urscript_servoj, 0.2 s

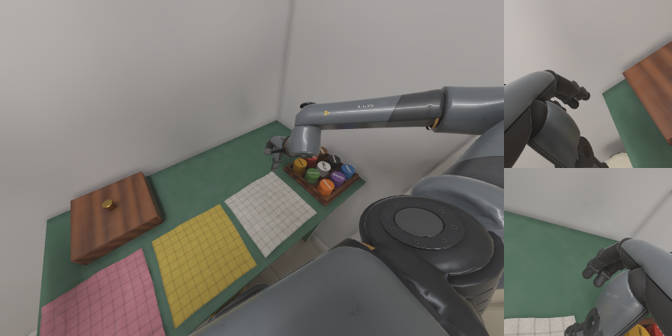R joints 63 105 -75 129 -129 46 -95, 489 -295 922, 14 12 -98, 93 -34 9, 63, tips 17 7 124, 27 86 125, 6 86 125, -13 40 67. L joints -11 57 35 138 57 -99 34, 420 438 1059, 0 -1 -100, -96 -26 0, 96, tips 17 13 122, 29 -106 123, 6 -107 125, -18 -107 121. Torso joints 627. Base. Head -26 49. Camera 120 -34 1379, 59 -29 -75, -44 -90 0
servoj([1.0947, 1.8385, -1.3159, 2.2513, -2.2522, 0.8073, -1.6502]) # right
rq_move(88) # right
set_thumb([0.017, 0.007, 0.124]) # right
set_index([0.027, 0.086, 0.125]) # right
set_middle([0.006, 0.086, 0.125]) # right
set_ring([-0.013, 0.040, 0.067]) # right
servoj([-0.1918, 0.9940, 0.6168, 2.4099, 1.0000, -1.7215, 0.5889]) # left
rq_move(0) # left
set_thumb([0.017, 0.013, 0.122]) # left
set_index([0.029, -0.106, 0.123]) # left
set_middle([0.006, -0.107, 0.125]) # left
set_ring([-0.018, -0.107, 0.121]) # left
set_torso([0.627])
set_base([0.000, 0.000, 0.0000])
set_head([-0.4509, 0.8509])

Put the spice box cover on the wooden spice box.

servoj([1.1502, 1.7449, -1.3251, 2.2630, -2.2674, 0.8845, -1.6338]) # right
rq_move(86) # right
set_thumb([0.017, 0.006, 0.124]) # right
set_index([0.028, 0.087, 0.125]) # right
set_middle([0.006, 0.087, 0.125]) # right
set_ring([-0.013, 0.040, 0.066]) # right
servoj([-0.1913, 0.9940, 0.6177, 2.4093, 1.0012, -1.7222, 0.5886]) # left
set_base([0.000, 0.000, -0.0002])
